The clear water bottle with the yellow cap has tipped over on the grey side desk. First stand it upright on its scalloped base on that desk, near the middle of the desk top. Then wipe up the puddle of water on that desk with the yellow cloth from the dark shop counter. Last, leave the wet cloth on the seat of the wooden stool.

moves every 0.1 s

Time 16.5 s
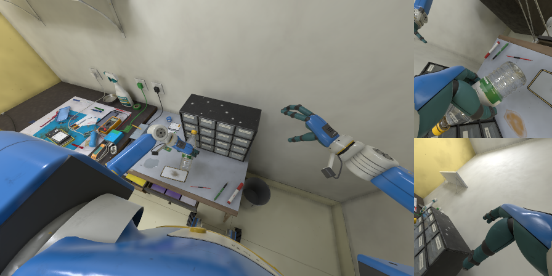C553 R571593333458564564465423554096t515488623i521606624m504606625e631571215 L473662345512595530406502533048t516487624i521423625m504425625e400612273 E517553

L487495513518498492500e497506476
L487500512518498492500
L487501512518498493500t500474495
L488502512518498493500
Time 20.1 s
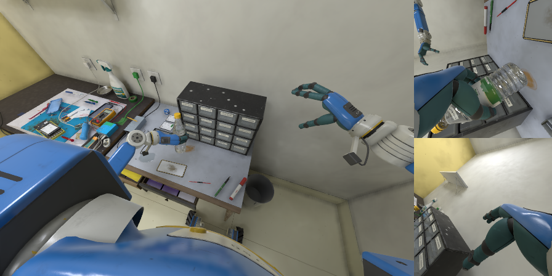C553 R571573333458564564465423554096t515488623i521606624m504606625e634554215 L462641360529555579405507530048t515487624i521423625m504425625e397614255 E517553

Re501504501 Le492516504
Re500504501 Le492516505
Re500504501 Le492516505
Re499504501 Le493516505
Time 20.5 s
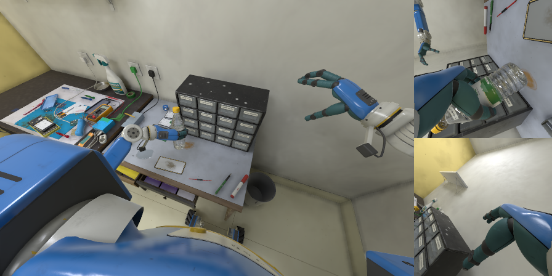C553 R571563334458564564465423554096t515488623i521606624m504606625e634546215 L462632360529555578405507530048t515487624i521423625m504425625e394612257 E517553

Re499504501 Lt501474495e493515506
Re499504500 Le494515506
Re498504500 Le494515506
Re498504500 Le494515506
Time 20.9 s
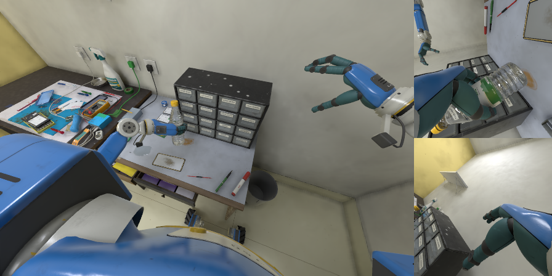C553 R571555334458564564465423554096t515488623i521606624m504606625e633539215 L462623360529555579405507530048t515487624i521423625m504425625e392609259 E517553

Re498505500 L500498499e494515507
Re497506500 Le494515507
Re497506500 Le494515507
Re497506500 Le495514507
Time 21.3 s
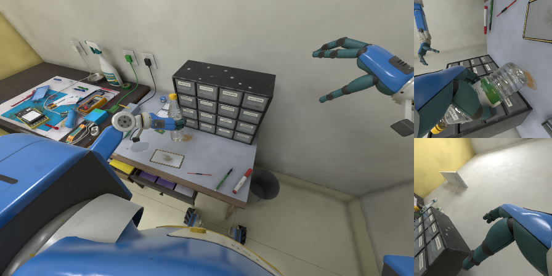C553 R571546334458564564465423554096t515488623i521606624m504606625e632532214 L462615360529555579405507530048t515487624i521423625m504425625e390607261 E517553

Re498505500 Le496511506
Re498504501 L499498498e497508504
R500499498e499504501 Le497506504
Re499504500
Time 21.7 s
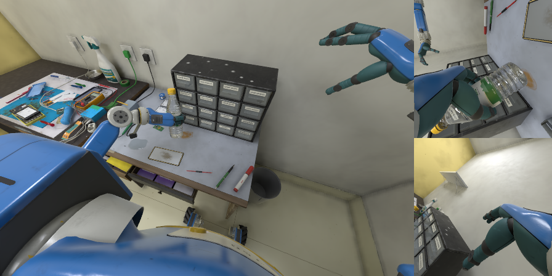C553 R571540334458564564465423554096t515488623i521606624m504606625e631528214 L462609360529555578405507530048t515487624i521423625m504425625e388605263 E517553

hold
R499499499
hold
hold
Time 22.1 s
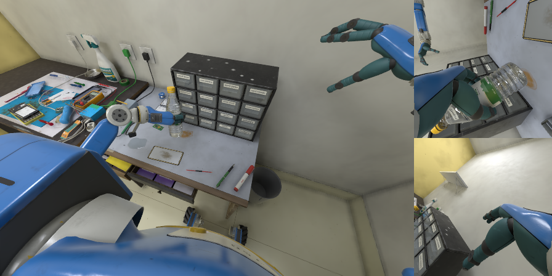C553 R571539334458564564465423554096t515488623i521606624m504606625e631527214 L462608360529555579405507530048t515487624i521423625m504425625e388604264 E517553

hold
L500500497503503499500
L499503496506505499500
L498506495510508498500
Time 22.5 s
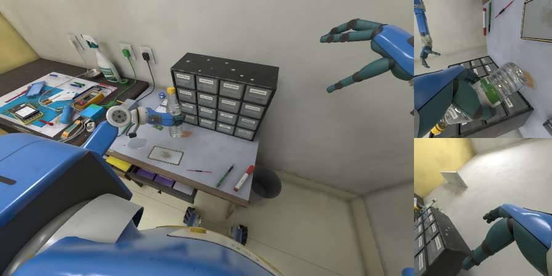C553 R571539334458564564465423554096t515488623i521606624m504606625e631527214 L462609360532551580406507534048t515487624i521423625m504425625e389606262 E517553

L498508494513511497500
L498509493514512496500
L498508493514512496500
L499508494514511497500
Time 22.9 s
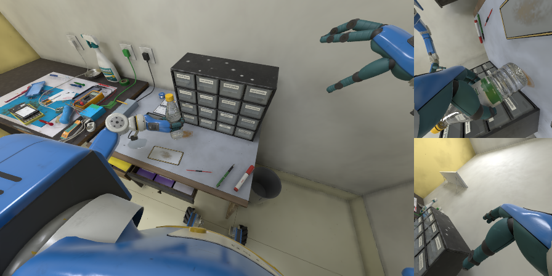C553 R571539334458564564465423554096t515488623i521606624m504606625e631527214 L462612358547534581413503549048t515487624i521423625m504425625e393611257 E517553

L499509495512510497500
L499509496508507498500
L499509498
L500508499
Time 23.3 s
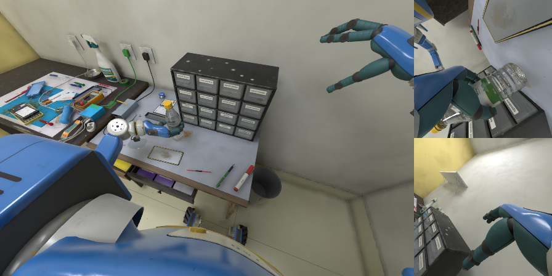C553 R571539334458564564465423554096t515488623i521606624m504606625e631527214 L462616357556523580418500558048t515487624i521423625m504425625e398615255 E517553

L500506499t500480497i500514497m500507498
L500502498t500493500i500505500m500502500
R500499498 L500501498500500501500t500501500i500499500m500499500
Lt501503500i500497500m500497500
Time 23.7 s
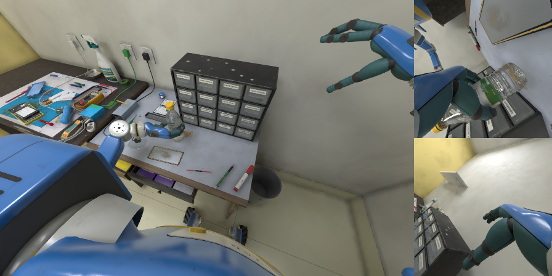C553 R571539334458564564465423554096t515488623i521606624m504606625e631528215 L462618357556523580418499557051t514489624i521422625m504424626e398615256 E517553

Lt501504500i500495500m500495500
L499499499500500500500t501515500i500483500m500482500
Lt501517500i500482500m500481500
Lt500510500i500488500m500486500
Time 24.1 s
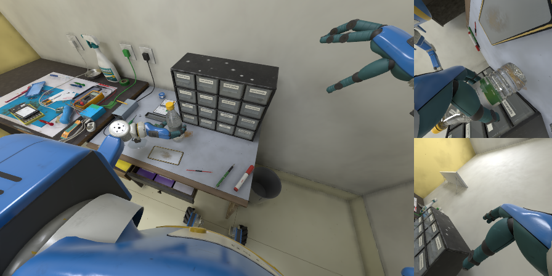C553 R571539334458564564465423554096t515488623i521606624m504606625e631528214 L462618357556523580418499558072t515498625i521410626m504413626e398615255 E517553

Lt500501500
Li500501500
L499499499i500501500
L497498496
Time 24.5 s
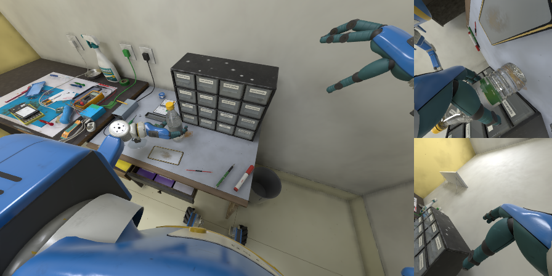C553 R571539334458564564465423554096t515488623i521606624m504606625e631528215 L462618357556523580418499558085t516503625i521404626m504404626e398615255 E517553

L494496491t500502500i500497500m500498500
L488492483
L483488475t500504500i500496500m500496500
L479483470
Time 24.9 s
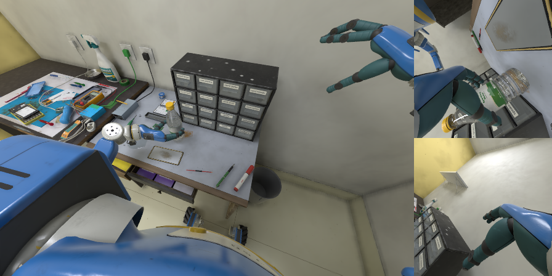C553 R571539334458564564465423554096t515488623i521606624m504606625e631528214 L457616350556523580418499557090t515505625i521400626m504401626e396614249 E517553

L478478469499500501500t500503500i500498500m500497500
L481469474497501502500e479483482
L485461479496501503500e476479493
L489453485494502505500e473474504
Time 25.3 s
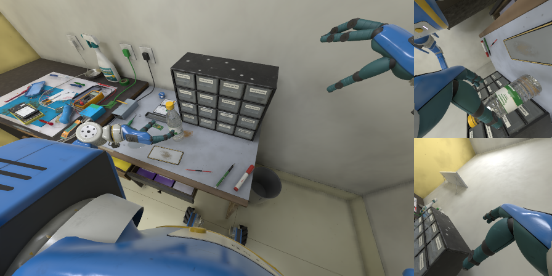C553 R571538334458564564465423554096t515488623i521606624m504606625e631527215 L450604340555528579418499558095t515508624i521398625m504399626e388606241 E517553

L490451487492502506500e472468511
L489451486490502508500
L486457483488502509500
L484461480486502511500
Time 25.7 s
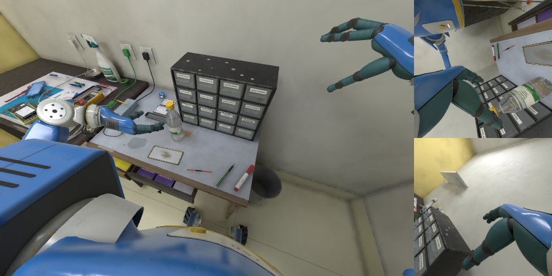C553 R571539334458564564465423554096t515488623i521606624m504606625e631527215 L445586334553544572420498560095t515508624i521398626m504399626e377592245 E517553

L483465479485502511500
L482465478485503512500e480457510
L482466478485503512500e484457511
L482466478485503512500e487460511
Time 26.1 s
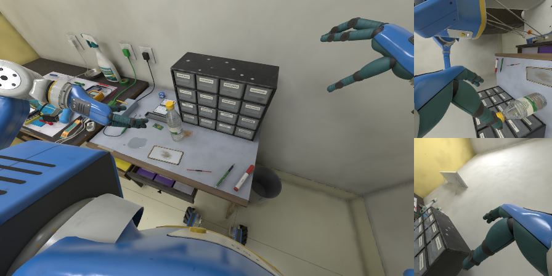C553 R571538334458564564465423554096t515488623i521606624m504606625e631527215 L438573325546567558423498563095t515508624i521398626m504399626e369575249 E517553

L483467479485503512500e490463512
L484470481486502511500e493466512
L486473484488502509500e496471511
L490481488491502507500
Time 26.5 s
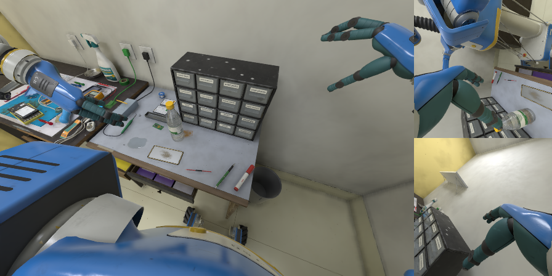C553 R571538334458564564465423554096t515488623i521606624m504606625e631527215 L431561316536583542425499566095t515508624i521398626m504399626e366561254 E517553

L494487492494501504500
L497494495
hold
hold
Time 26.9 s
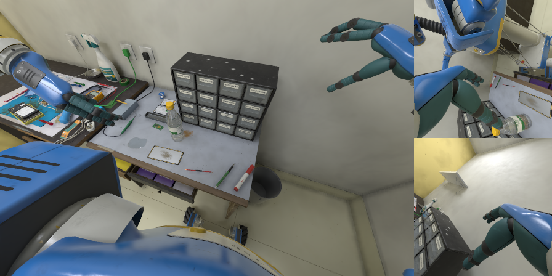C553 R571539334458564564465423554096t515488623i521606624m504606625e631527215 L429559314534586537425500566095t515508624i521398626m504399626e365559255 E517553

hold
hold
hold
L500500499
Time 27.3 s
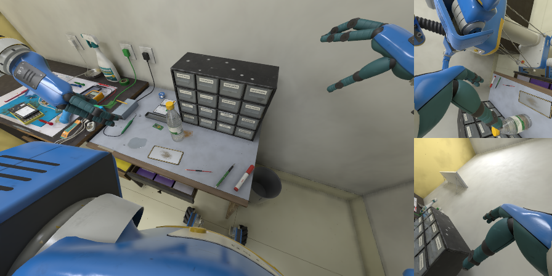C553 R571539334458564564465423554096t515488623i521606624m504606625e631527215 L429559314534586538425500566095t515508624i521398626m504399626e365559255 E517553

hold
hold
hold
E494499
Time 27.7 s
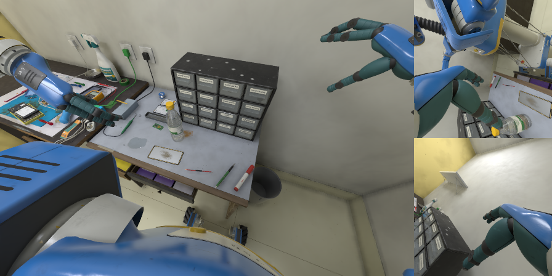C553 R571539334458564564465423554096t515488623i521606624m504606625e631527215 L429559314534586538425500567095t515508624i521398626m504399626e366559255 E517553

E477495
E451489
E421482
L500498499500500501500 E391475
